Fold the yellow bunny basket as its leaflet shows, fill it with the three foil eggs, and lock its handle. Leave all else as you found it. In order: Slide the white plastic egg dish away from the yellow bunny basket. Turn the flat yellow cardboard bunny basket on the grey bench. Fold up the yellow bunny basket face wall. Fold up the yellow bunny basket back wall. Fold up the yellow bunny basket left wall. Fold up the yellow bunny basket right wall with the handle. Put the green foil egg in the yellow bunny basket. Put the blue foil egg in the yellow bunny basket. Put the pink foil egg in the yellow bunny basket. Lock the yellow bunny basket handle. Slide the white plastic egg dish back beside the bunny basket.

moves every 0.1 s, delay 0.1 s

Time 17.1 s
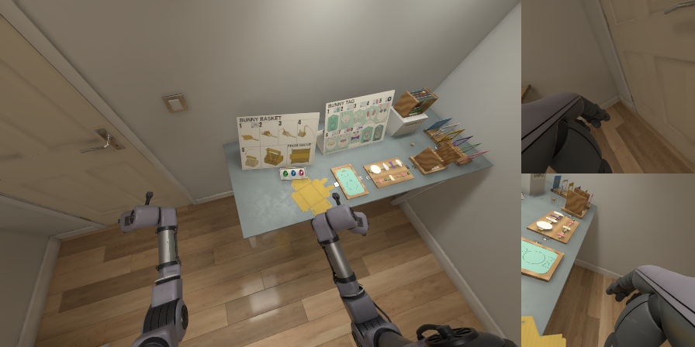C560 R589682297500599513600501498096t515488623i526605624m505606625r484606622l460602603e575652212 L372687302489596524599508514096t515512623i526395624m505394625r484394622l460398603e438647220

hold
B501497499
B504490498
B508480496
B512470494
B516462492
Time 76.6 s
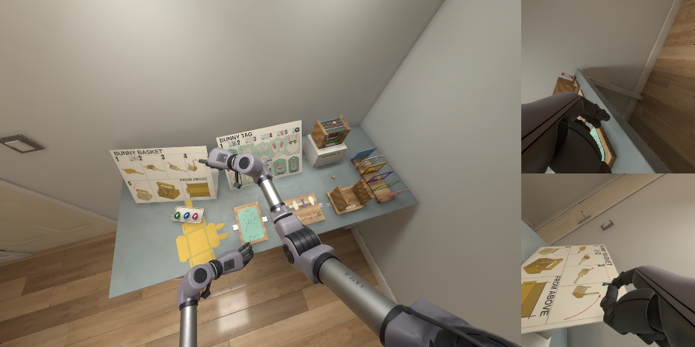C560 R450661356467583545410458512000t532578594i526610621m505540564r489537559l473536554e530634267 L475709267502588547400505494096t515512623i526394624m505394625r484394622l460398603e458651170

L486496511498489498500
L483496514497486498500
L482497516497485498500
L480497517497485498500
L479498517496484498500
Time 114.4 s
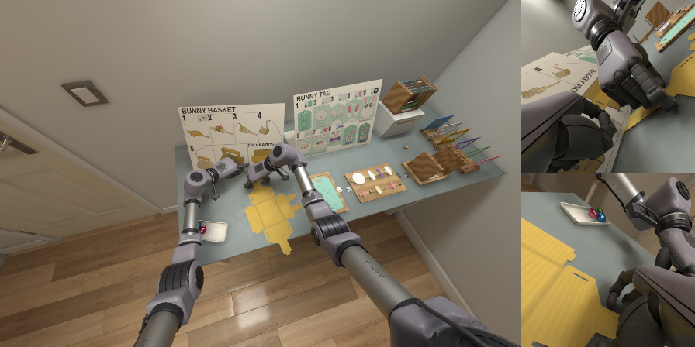C560 R497685343498600499402498478026t516518608i523575609m505543574r489540566l473538559e552636281 L473678358522589541426542448000t533422595i526394624m505460564r489463559l473464555e448637250

hold
Rt499499501
hold
Ri500499501
Rt499502501
Rt500505501i500496500
Rt500506501i500495500
Ri499495500
Rt500503500i500495500
Ri500495500
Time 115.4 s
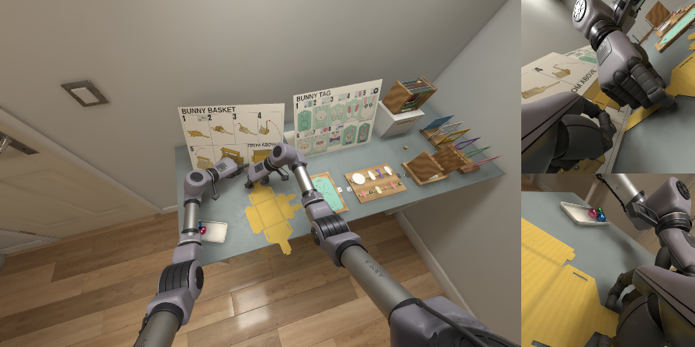C561 R496685332498600499403498478018t516523608i523569610m505543574r489540566l473538559e551636269 L472678346522589541426542448000t533422595i526394624m505460564r489463559l473464555e448638238

Rt500502500i500495500
Rt500502500i500501500
Rt500502499i500496498r500500499
Rm500500498r500500498l500500499
Rt500503499i499494498l500500498
Rm500500497r500501498
Rt500504499i499493498r500501498l500500498
Rt500505499i499492497m500500498
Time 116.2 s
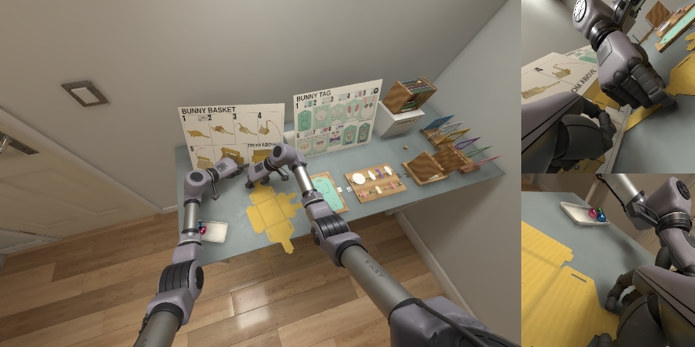C560 R497685343498600499402498478016t516524608i523567610m505543571r489541563l473538557e552636281 L473678358522589541426542448000t533422595i526394624m505460564r489463559l473464555e448637250

hold
Rt500506498i499491496m500500498r500500498l500501499
Rt501507498
hold
Rt501508498i499489496m500500499r500500499l500500499
Rt501509497i499489495
hold
Rt501511497i499488494m500501499r500500499l500500499
R501502497
R502502495t501512496i499486493m500500499r500501499l500500499
R503502493
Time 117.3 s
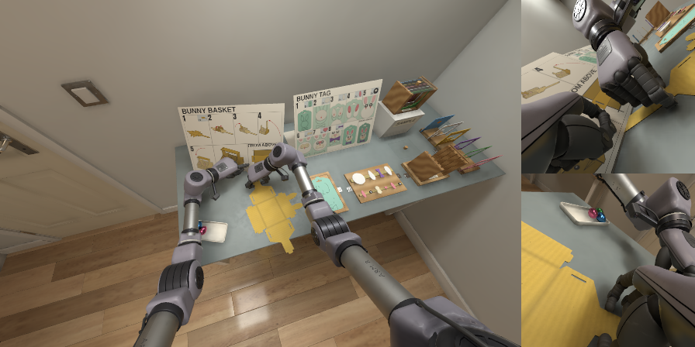C560 R497685343498600500402498478016t515524608i523567610m505544567r488541560l473539554e552637280 L473678358522589541426542448000t533422595i526394624m505460564r489463559l473464555e448637250

R504502491t502513495i499485492m500500499r500501499l500501499
R504502489
R505502489t504515495i499484492m500500498r500500499 Li500496497
R505502489 L499501501i500496497
R505502490t505516494i499483491m500500499r500500499l500500499 Li500496496
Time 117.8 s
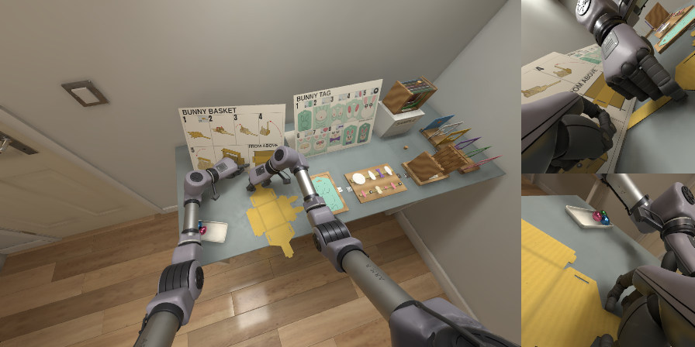C561 R498685327498600500403498478016t513525608i523566610m505544566r488542558l472540553e554640264 L473678346522589541426542448000t533422595i526392624m505460564r489463559l473464555e448637238

R505502490
R505502490t505517493i499482490m500501499l500500499 Li500497496
R505502490 Li500498496
R505502490t505519492i499481489r500501499
R504502491
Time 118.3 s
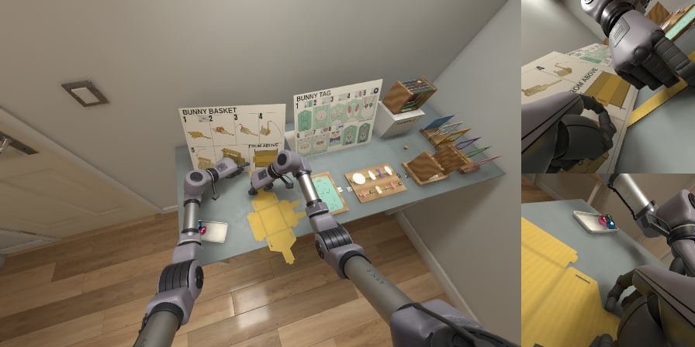C561 R500685323498600500403498478016t514524608i523566610m505545564r488542558l472539552e556644260 L472678346522589541426542448000t533422595i527388618m505460564r489463559l473464555e448637239

R503502493t505520492i499480488m500500499l500501499 Li500501501
R502502495 Li500501502
Li500501502
Li500501502
hold
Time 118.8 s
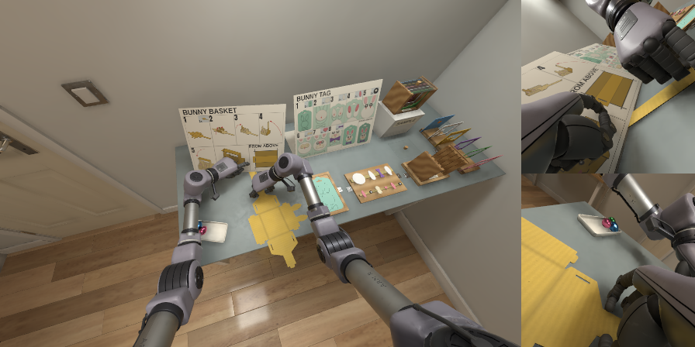C561 R501685321498600500403498478016t514524608i523566610m505545563r488543557l472540551e556645258 L472678346522588541426543448000t533422595i527388619m505460564r489463559l473464555e448637238

Li500501502
R502502498 Li500502501
R502502496 Li500502501
R503502494 Li500503502
R504502492
R504502491
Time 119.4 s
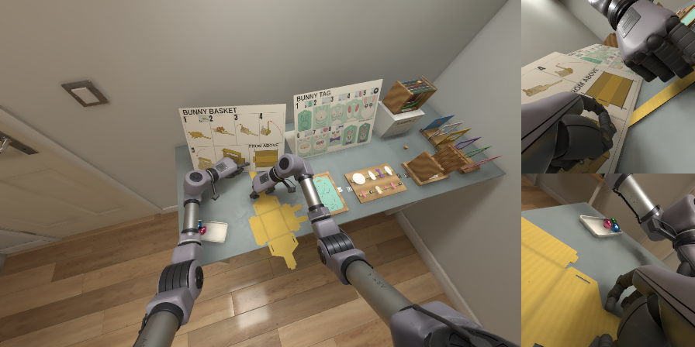C561 R502685319498600500402498478016t514524608i523566610m505545563r488543557l472540551e557646257 L472678346522588541426543448000t533422595i527389621m505460564r489463559l473464555e448637238

R504502491
R504503490 Li500501501
R504503488
R505503487
R505503487 Li500505501
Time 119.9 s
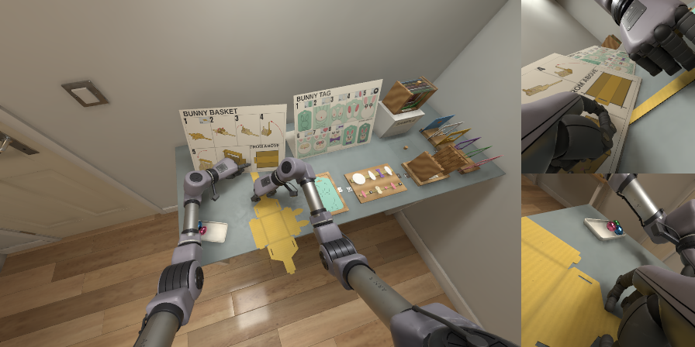C561 R503685316498600500402498478016t513524609i523566610m505545563r488543557l472540551e558647254 L473678346523588541425543450000t533422595i527386621m505460564r489463559l473464555e448638238

R505503486t504520491m500500499r500500499
R505503485 Li499505501
R504503485 Li499507502
R504504485 Li499509503
Li499509503
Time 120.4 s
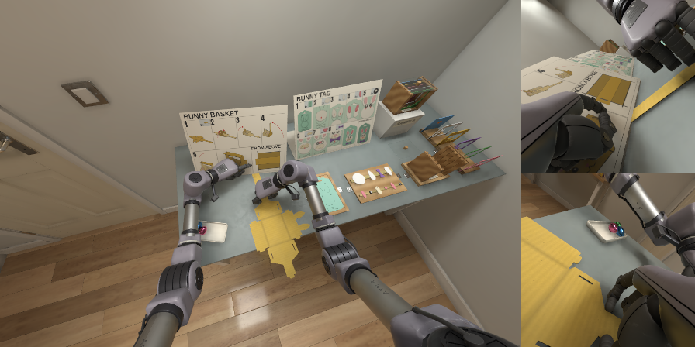C561 R504684313497600501402498480016t513524609i523566610m505545562r488543556l472540551e560649250 L473678345525588541423544453000t533422595i527384619m505460564r489463559l473464555e448638238

hold
hold
R501504488498499500500 Li499510504
R498504487498501500500 Li499511504
R495504486499502499500 Li499511505
